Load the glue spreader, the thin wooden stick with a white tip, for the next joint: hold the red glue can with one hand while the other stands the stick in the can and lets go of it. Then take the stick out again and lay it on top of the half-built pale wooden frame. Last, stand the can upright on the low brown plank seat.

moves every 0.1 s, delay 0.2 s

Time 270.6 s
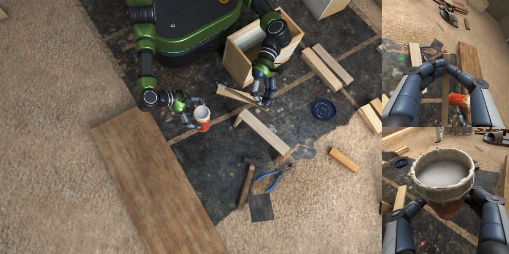C572 R509758342576550458451500413056t500464644i512536647m488538646e453713435 L563720344507561421419457459001t500510644i512493645m488491645e553708478

R451499465499515501500 L527535493516481508500
R451499466500514501500 L527534493516481508500
R451498465500514501500 L527534493517481508500
R452498466500514500500 L527533493517481509500
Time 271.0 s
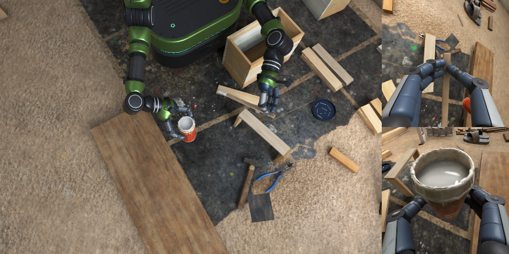C572 R494758331568549446438500421056t500464644i512536647m488538646e451712431 L572732342515575436433460437001t500510644i512493645m488491645e554706473

R452498465500515500500 L527533493517481509500
R452498465500515500500 L527533493517481509500
R451498465500515500500 L527533492517482508500
R451499465499514500500 L527533492516482508500
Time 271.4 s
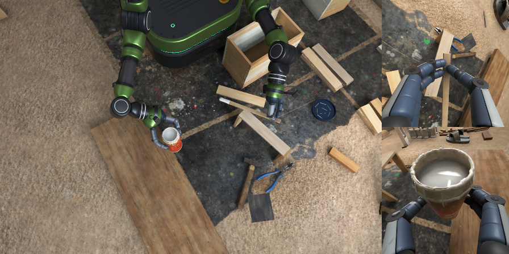C572 R478759318559549436426500433056t500464644i512536647m488538646e447710425 L581744340519588456454468417001t500510644i512493645m488491645e557701462

R453501467499514500500 L525536493515484507500
R456506469500513501500 L521538494513486507500
R465515476500511501500 L515538497509490505500
R475522483500508501500 L509535499505493503500
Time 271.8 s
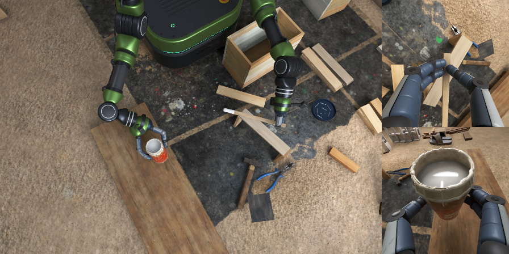C572 R465759308550549429418500443056t500464644i512536647m488538646e444709419 L588754338517594472469478407001t500510644i512493645m488491645e560695454

R486526491 L504530500
R493523496 L502524501
R497515498 L501516501
R499507500 L500508501500500500500
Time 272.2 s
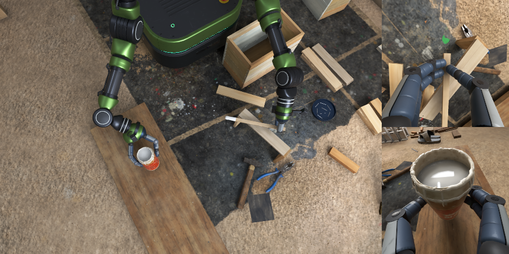C572 R457767303544549425414500449056t500464644i512536647m488538646e440705412 L591766337516597480477483404001t500510644i512493645m488491645e564686444

hold
hold
hold
hold
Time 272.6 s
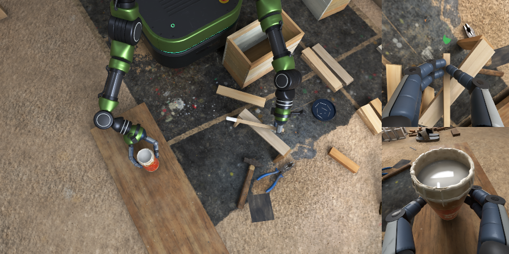C572 R457769302543549425413500450056t500464644i512536647m488538646e440705411 L591768337516597480477483404001t500510643i512493645m488491645e564684442

hold
hold
hold
hold
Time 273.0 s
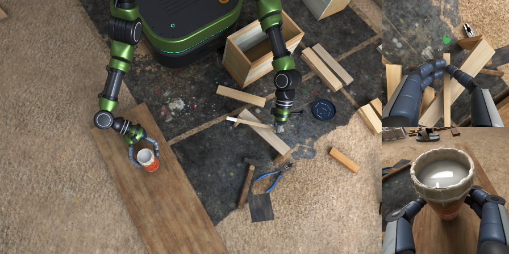C572 R457769302543550425413500450056t500464644i512536647m488538646e440705411 L591769337516597480477484404000t500510643i512493645m488491645e564684442

L500499501500500499500
L500498501500500497500
L500496501499501493500
L501494502498502490500
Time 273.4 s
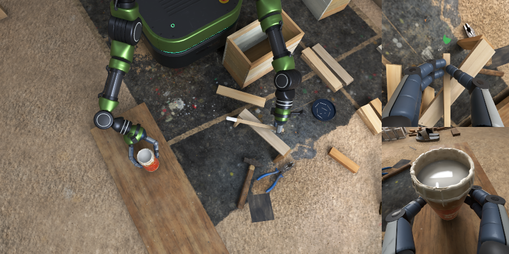C572 R457769302543550425413500450056t500464644i512536647m488538646e440705411 L591768337516597480477484404000t500510643i512493645m488491645e564684442

L502494502498502488500
L502495502498502487500
L501496502498501488500
hold
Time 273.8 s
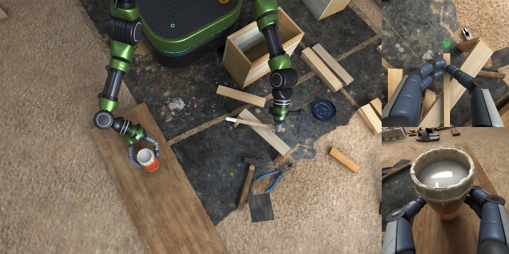C572 R457769302543550425413500450056t500464644i512536647m488538646e440705411 L592767337526594478474485405001t500510644i512493645m488491645e561688445

hold
L500499501499500498500
hold
hold
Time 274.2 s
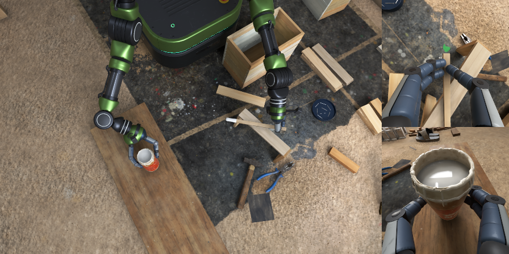C572 R457769302543550425413500450056t500464644i512536647m488538646e440705411 L592767338533592477472486405001t500510644i512493645m488491645e560690447

hold
hold
hold
hold
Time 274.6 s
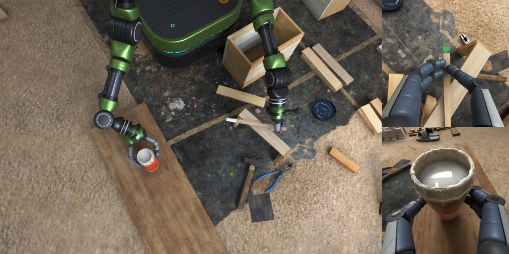C572 R457769302543550425413500450056t500464644i512536647m488538646e440705411 L592767338533591477472486405000t500510644i512493645m488491645e559690447

hold
hold
L500498500i500505498
L500497500t500499499i500499500m500500499
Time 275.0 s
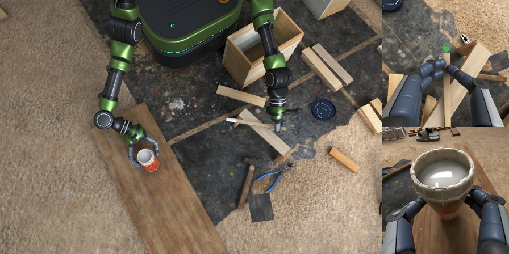C572 R457769302543550425413500450056t500464644i512536647m488538646e440705411 L592767338533591476472486405000t500510644i512493645m488491645e559690447

Lt500509501i500489501m500491501
L500496500t500515502i500483502m500485502
L500495501t500515502m500486502
L500493501
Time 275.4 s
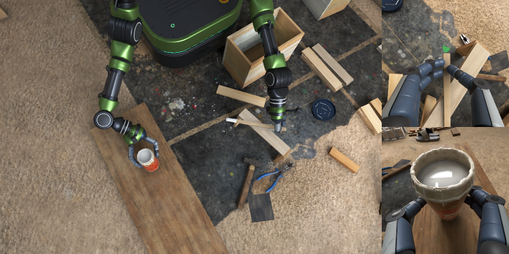C572 R457769302543550425413500450056t500464644i512536647m488538646e440705411 L592766338533591476472486405015t500517644i512485646m488484646e559690447

L500487503i500496500
L499480504
L498469509
R500498500 L496460516
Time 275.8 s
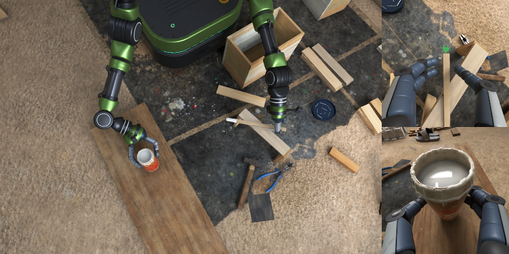C572 R457769302543550425413500450056t500464644i512536647m488538646e440705411 L592763338533591476472486405033t500526645i512476647m488476647e559692449

R500501500 L494450526
R500504500 L491446535
R500507501 L490447539
R500508501 L491452538
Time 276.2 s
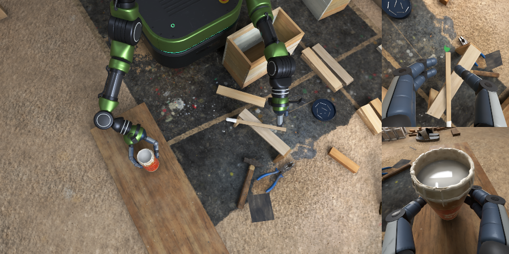C572 R457770302543549425414499450056t500464644i512536647m488538646e440705410 L590750344533591476472485405033t500526645i512476647m488476647e557699458

R499508501 L492462531
R499508500 L495472523501500500500
R499505500 L497483514
hold
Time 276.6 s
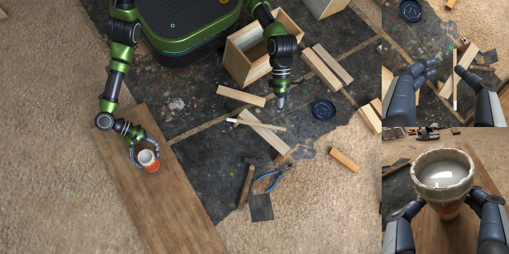C572 R457773302543549425413500450056t500464644i512536647m488538646e439704408 L588738354533591476472485405033t500526645i512476647m488476647e554704467

hold
hold
hold
hold
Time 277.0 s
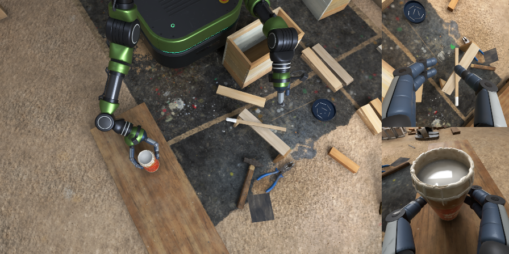C572 R457774302543549425413499450056t500464644i512536647m488538646e439703407 L587735356533591477472486405033t500526645i512476647m488476647e554704468

hold
R500498501
hold
hold
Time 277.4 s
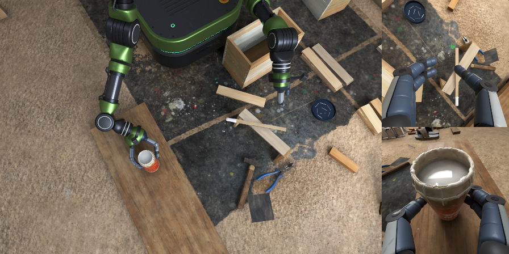C572 R457774302543549425413499450056t500464644i512536647m488538646e439703407 L587735356533591477472486405033t500526645i512476647m488476647e554704468

hold
hold
hold
L500499501
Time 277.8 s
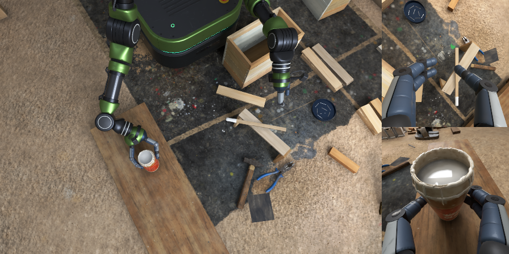C572 R457774302543550425413499450056t500464644i512536647m488538646e439703407 L587735356533591477472486405033t500526645i512476647m488476647e554704468

hold
hold
R500499500t500530491i500475494m500474494
Rt500511499i500491499m500490499
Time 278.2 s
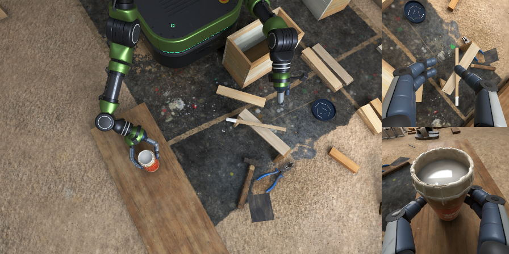C572 R457774302543550425413499450056t500464644i512536647m488538646e439703407 L587735356533591477472486405033t500526645i512476647m488476647e554704468

Rt500489502i500511501m500510501
Rt500481501i500518500m500517500
Rt500479500i500520499m500519499
Rt500487499i500512499m500511499
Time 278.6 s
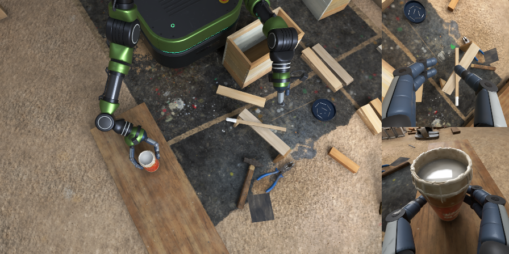C572 R457774302543549425414499450065t500459646i512540648m488542647e439703407 L587735356533591477472486405033t500526645i512476647m488476647e554704468

Rt500496499i500504499m500503499
hold
R498498504t500501500m500499500
R495496510
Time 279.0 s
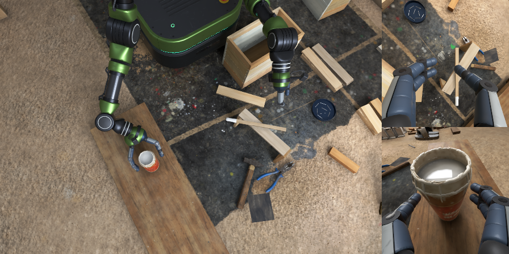C572 R457774302543549425413499450095t500443645i512555647m488555646e439703407 L587735356533591477472486405033t500526645i512476647m488476647e554704468

R490492519
R484487530
R478480540
R474472547
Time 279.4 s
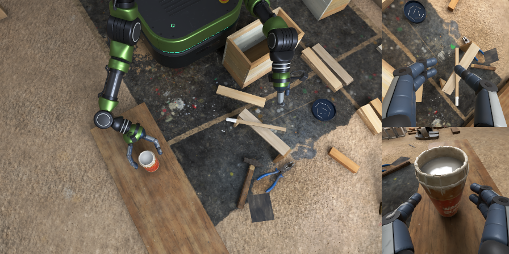C572 R454772307543550425414500450094t500444645i512555646m488555646e440706413 L587735356533591477472486405033t500526645i512476647m488476647e554704468

R473466549
R475464546
R479467538
R485473529
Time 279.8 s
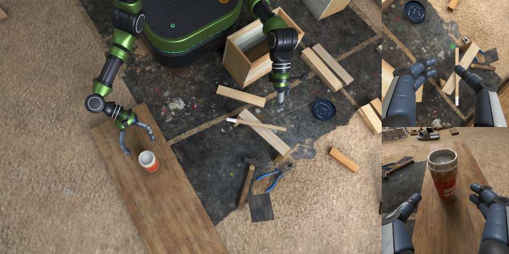C572 R446764321543550425413499450094t500444645i512555646m488555646e442711428 L587735356533591477472486405033t500526645i512476647m488476647e554704468

R490481519
hold
hold
hold
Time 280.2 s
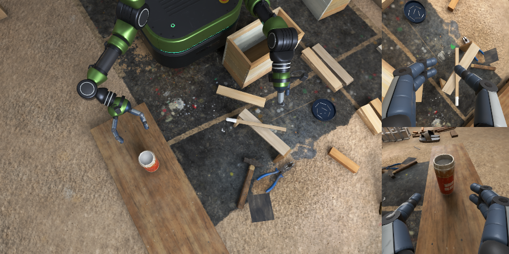C572 R442757328543550425413499450094t500444645i512555646m488555646e444712435 L587735356533591477472486405033t500526645i512476647m488476647e554704468

hold
hold
hold
hold
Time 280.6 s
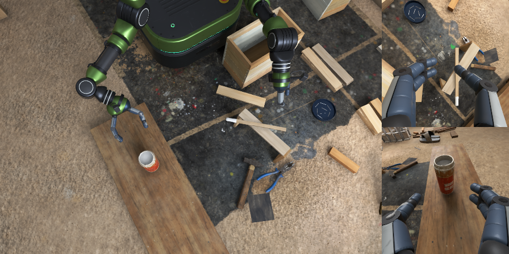C572 R442757328543550425413499450094t500444645i512555646m488555646e444712435 L587735356533591477472486405033t500526645i512476647m488476647e554704468

hold
hold
hold
hold
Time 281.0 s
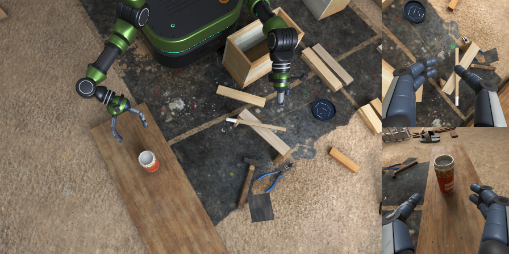C572 R442757328543550425413499450094t500444645i512555646m488555646e444712435 L587735356533591477472486405033t500526645i512476647m488476647e554704468

hold
hold
hold
hold
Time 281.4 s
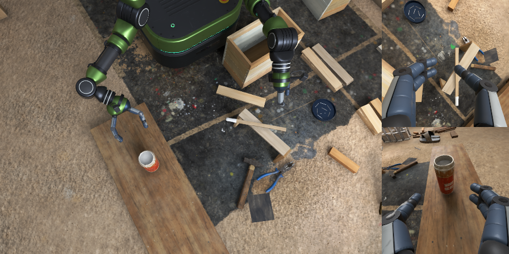C572 R442757328543550425413499450094t500444645i512555646m488555646e444712435 L587735356533591477472486405033t500526645i512476647m488476647e554704468

hold
hold
hold
hold
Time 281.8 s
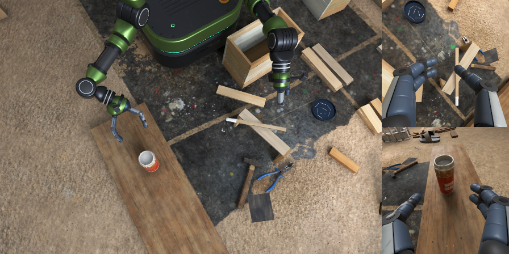C572 R442757328543550425413499450094t500444645i512555646m488555646e444712435 L587735356533591477472486405033t500526645i512476647m488476647e554704468

hold
hold
hold
hold
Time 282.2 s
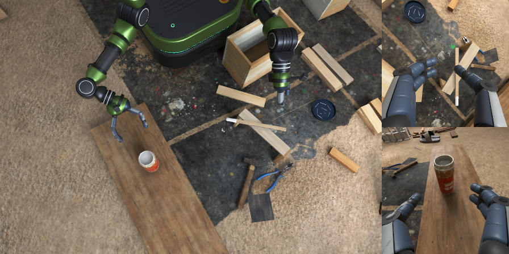C572 R442757328543550425413499450094t500444645i512555646m488555646e444712435 L587735356533591477472486405033t500526645i512476647m488476647e554704468

done
